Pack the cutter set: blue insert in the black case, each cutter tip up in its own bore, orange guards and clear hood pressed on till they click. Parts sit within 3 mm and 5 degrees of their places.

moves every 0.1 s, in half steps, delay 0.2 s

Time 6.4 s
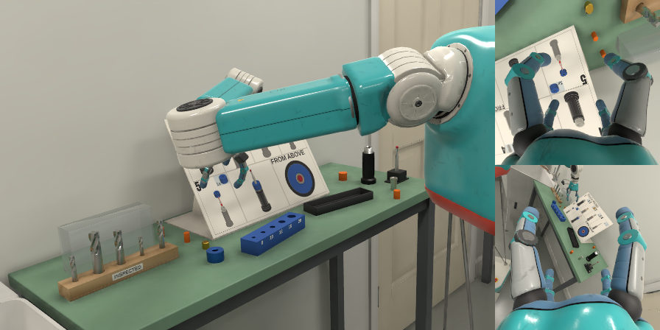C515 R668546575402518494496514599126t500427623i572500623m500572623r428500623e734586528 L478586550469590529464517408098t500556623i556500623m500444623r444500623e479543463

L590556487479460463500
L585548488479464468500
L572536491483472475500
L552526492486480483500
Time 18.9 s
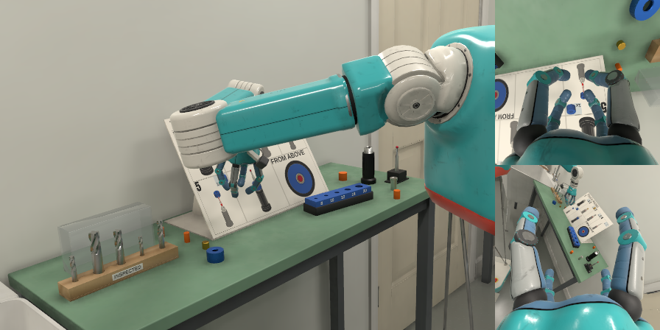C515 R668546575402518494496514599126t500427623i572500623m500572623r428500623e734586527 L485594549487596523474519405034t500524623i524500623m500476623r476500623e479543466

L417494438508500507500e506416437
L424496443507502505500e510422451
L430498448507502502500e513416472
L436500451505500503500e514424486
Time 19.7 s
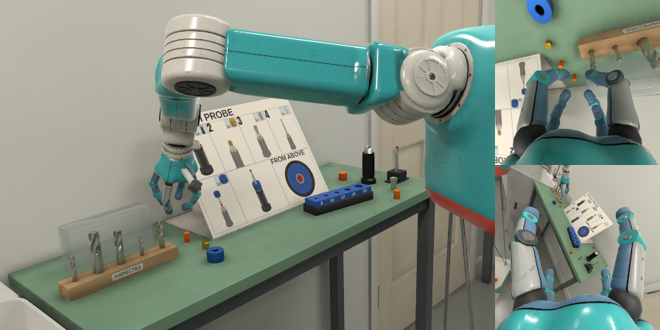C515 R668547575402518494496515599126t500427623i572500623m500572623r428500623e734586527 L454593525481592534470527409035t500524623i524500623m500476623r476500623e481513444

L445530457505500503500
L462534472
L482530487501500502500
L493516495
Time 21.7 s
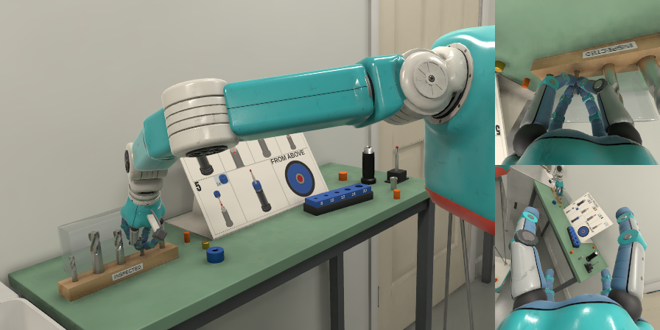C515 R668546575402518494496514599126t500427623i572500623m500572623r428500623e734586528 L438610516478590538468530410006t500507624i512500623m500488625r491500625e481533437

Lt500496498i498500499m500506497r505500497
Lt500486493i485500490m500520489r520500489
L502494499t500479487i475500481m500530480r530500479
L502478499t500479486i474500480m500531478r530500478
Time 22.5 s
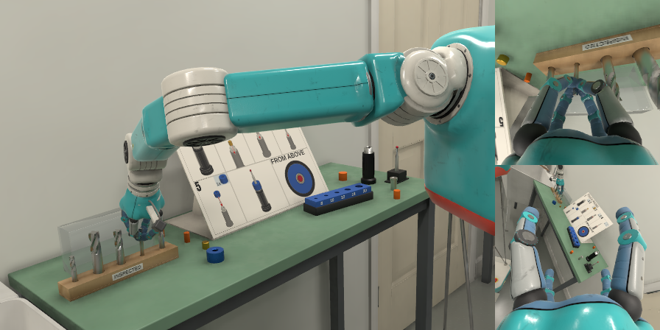C515 R668546575402518494496514599126t500427623i572500623m500572623r428500623e734586528 L438604516479590537469530410002t500504623i507500622m500489624r494500623e481529437

L529416549t500480486i474500480
L538436557499498498500t500480485m500534473r530499476
L544462549t500479485i473499479m500535473r530499475e500460538
L545472544499500498500t500478484i472499478m500535471r531499474e497490528
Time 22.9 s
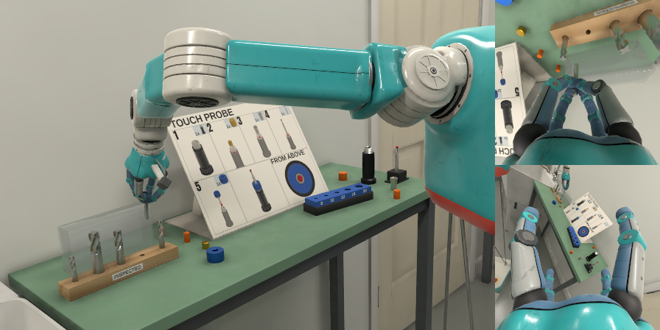C515 R668546575402518494496514599126t500427623i572500623m500572623r428500623e734586528 L442586524478591536469529409002t500504623i508500622m500489624r494500623e481516440

L559478548498500497500i472499477m501536470r531499473e489534519
L579486557t500478483i471499477r532499473e484564525
L591492563499498498500t500477483i471499476m501537469r532499472
L597498561t500477482i470499476m501537468r533499471
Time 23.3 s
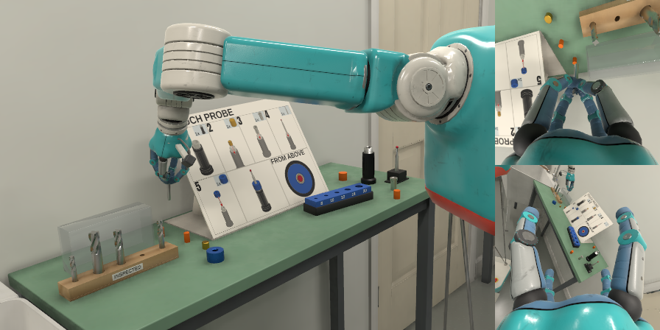C515 R668546575402518494496514599126t500427623i572500623m500572623r428500623e734586527 L454581535480592535470528409002t500504623i508500622m500489624r494500623e480515447

L596502556499500498500i471499475m501538467r533499470
L598508552498500497500i470499475m501538466r534499469
L598512550496498498500t500477481i470499474m501539465r534499468
L600514548t501476481i469499474m501539465r534499468
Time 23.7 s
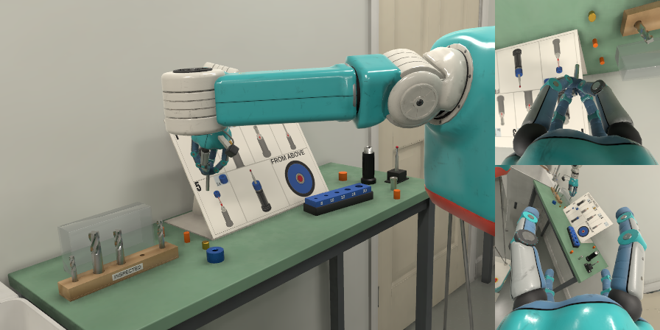C515 R668546575402518494497514599126t500427623i572500623m500572623r428500623e734586528 L474582548480592533472527408001t500503622i507500622m500489624r494500623e478529457

L600514548499498498500i469498474m501539465r534499469
L600516548i469498475m501539465r534498469
L595518549499498498500t501476481i470498475m501539465r534498469
L594520550498498497500t501476481i469498475m501539465r534498469
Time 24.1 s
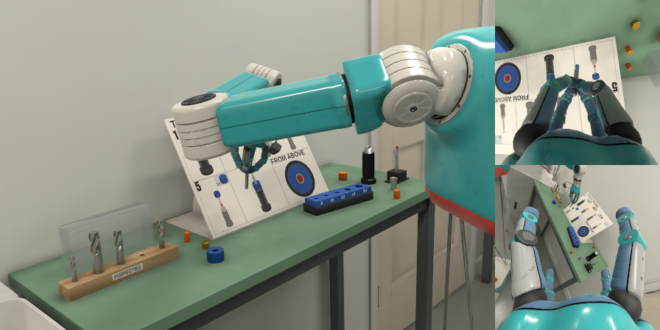C515 R668546575402518494497514599126t500427623i572500623m500572623r428500623e734586528 L496585559480593531473525407001t500503622i507500622m500489624r494500623e479542473

L595520552t501476481i470498475m501539465r534498469
L592520555499500498500t501476481i469498474m501539464r534498469
L589522557497500500500t501477481i471498475m501540463r534498468
L585522558496498498500t501477481i471498475m501540463r534498468
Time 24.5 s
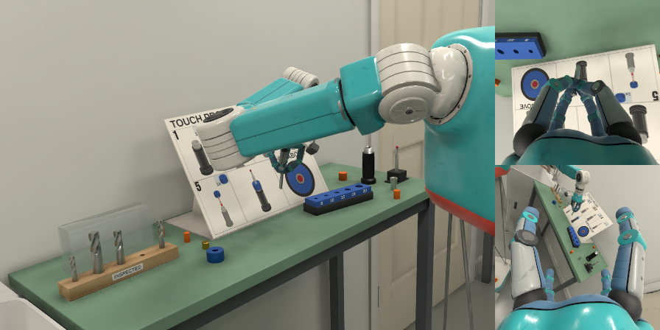C515 R668546575402518494497514599126t500427623i572500623m500572623r428500623e734586528 L516590571481594529475524406001t500503622i507500622m500488625r495500623e487552492

L568520550t501477481i471497475m501540463r534498468
L548518541i469500472m501540463r535500468
L527518524m501540463
L512518508m501540463
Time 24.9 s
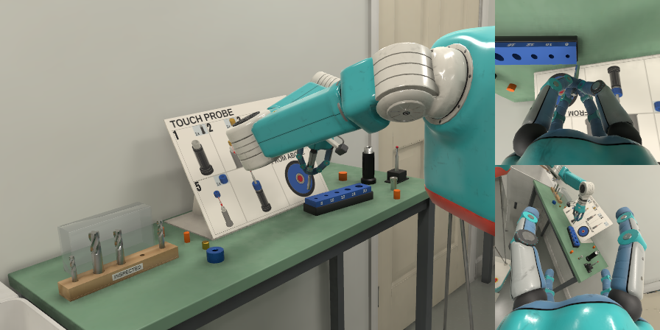C515 R668547575402518494497515599126t500427623i572500623m500572623r428500623e734586528 L533596583481594527476522406001t500503622i507500622m500488624r495500623e500557509

L503512500m501540463r534500469
Lm501540463r534500468
Lm501540463
Lm501540463
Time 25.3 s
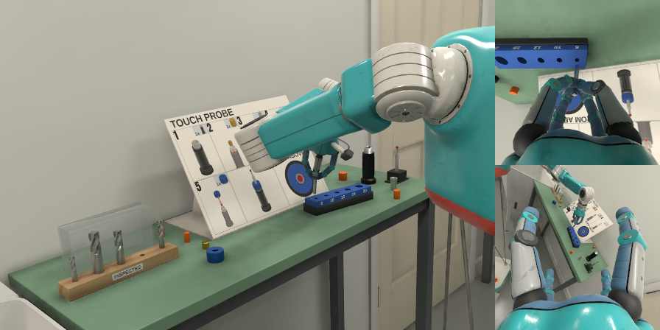C515 R668546575402518494496514599126t500427623i572500623m500572623r428500623e734586528 L535599585481594527476523406001t500503622i507500622m500488624r495500623e504559512

Lm502540463
L499498496501500494500m502540463
L498500494500500487500t500476481m502540463
L497500492499500486500m502540463
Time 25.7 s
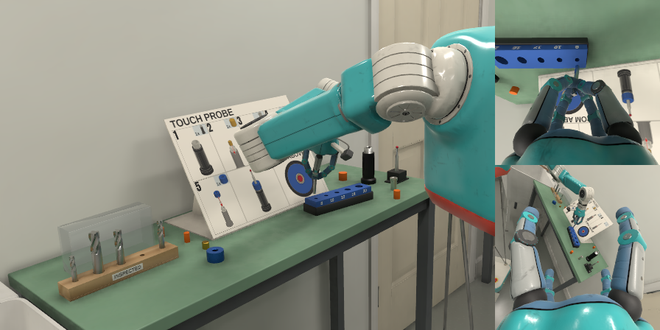C515 R668546575402518494496514599126t500427623i572500623m500572623r428500623e734586528 L535599585482594528476523406002t500503622i507500622m500488624r494500623e504559512

L498502494499500486500m502540463r533500469
L499502496500500490500m502540463
L499502496501500494500m502540463r534500469
L499504496500500497500m502540463r535500468
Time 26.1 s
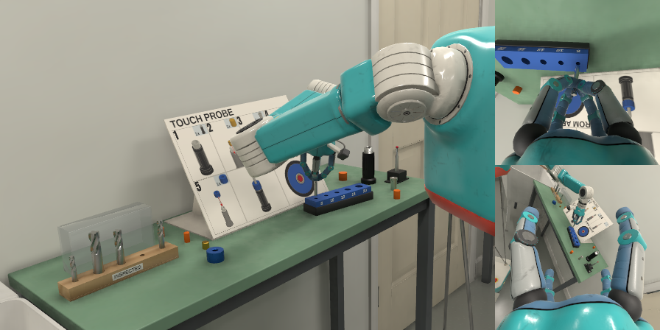C515 R668546575402518494496514599126t500427623i572500623m500572623r428500623e734586528 L535600584491596527478525406002t500503622i507500622m500488624r494500623e502560509

L499506498m502540463
L498504501m502540462r533500469
L500504503m502540462
L500504500m502540463
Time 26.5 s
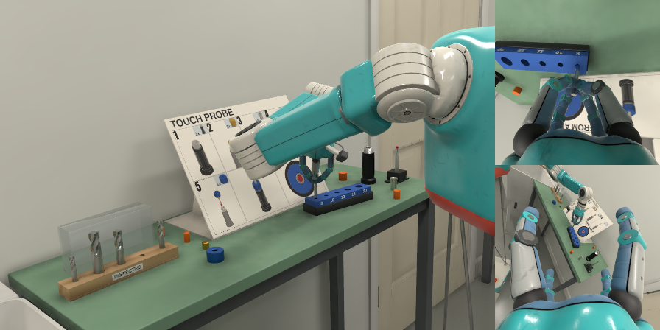C515 R668546575402518494496514599126t500427623i572500623m500572623r428500623e734586528 L534602584493596527479525406001t500503622i507500622m500488624r495500623e501561508

L500504497m502540463r535500468
L500502497m502540463
L502500499m502541462r533500469
Lm502541462
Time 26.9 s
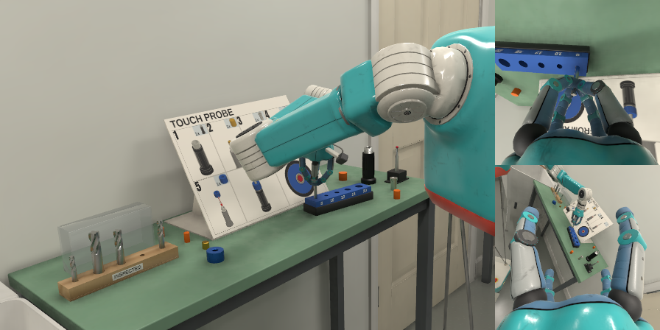C515 R668546575402518494496514599126t500427623i572500623m500572623r428500623e734586528 L534603584493596527479525406001t500503622i507500622m500488624r495500623e502562508

Lm502540462
Lm502540463r535500468
L500502497m502540463
L500510497m502540462
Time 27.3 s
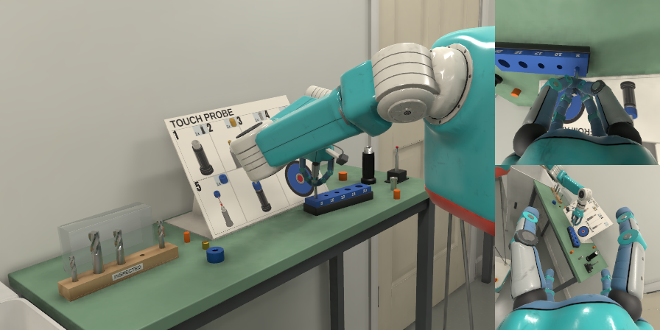C515 R668546575402518494496514599126t500427623i572500623m500572623r428500623e734586528 L534603584493596527479525406002t500503623i507500622m500488624r494500623e502562508

L499520498m502541462r533500469
L499524498m502541462
L502522499m502540462
L502514499m502540463r535500468
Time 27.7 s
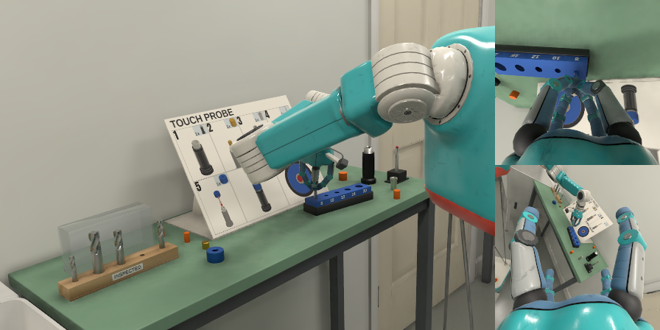C515 R668546575402518494496514599126t500427623i572500623m500572623r428500623e734586528 L534607584493596527479525406002t500503622i507500622m500488624r494500623e502563507

L499506498m502540462
L499500498m502540462
Lm502540462r535500467
Lm502541462r533500469
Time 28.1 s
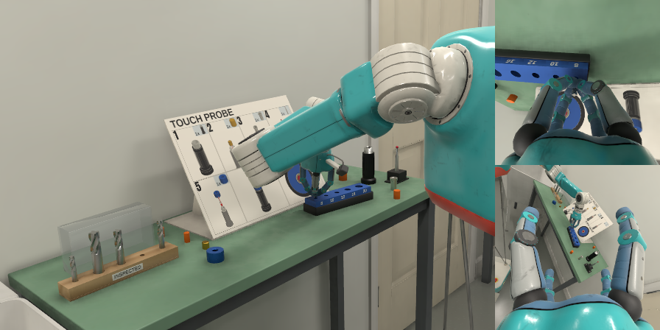C515 R668546575402518494496514599126t500427623i572500623m500572623r428500623e734586528 L534610584493596527479525406001t500503622i507500622m500488624r495500623e503565507

Lt500479484i472500477m502537469r530500475
Lt500491494i487500492m501518490r514500491
Lt500501500i501500500m500499500r501500500
Lt500502500i502500500m500498500r499500500
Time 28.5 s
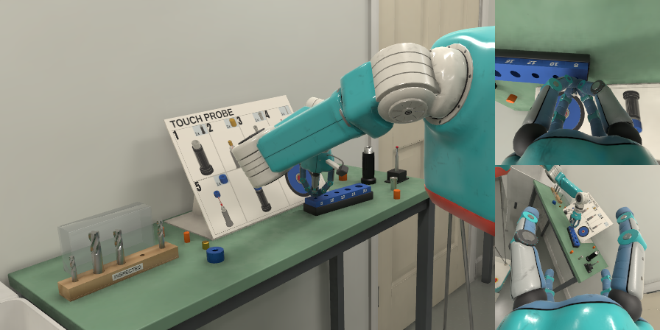C515 R668546575402518494496514599126t500427623i572500623m500572623r428500623e734586528 L534610584493596527479525406002t500503623i507500622m500488625r494500623e503565507

Lt500503500i502500500m500498500r497500500
Lt500504500i504500500m500497499r497500499
Lt500511500i511500500m500492498r489500499
Lt500518500i517500500m500486498r483500499
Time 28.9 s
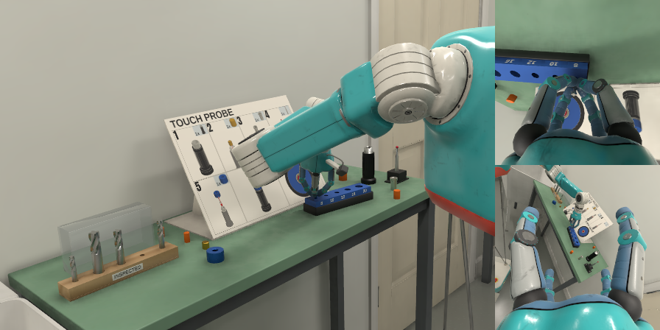C515 R668546575402518494496514599126t500427623i572500623m500572623r428500623e734586528 L534610584493596527479525406008t500506623i510500622m500485625r492500624e503565507

Li513500501m500490499r485500500
Lt500510500m500495500
hold
hold
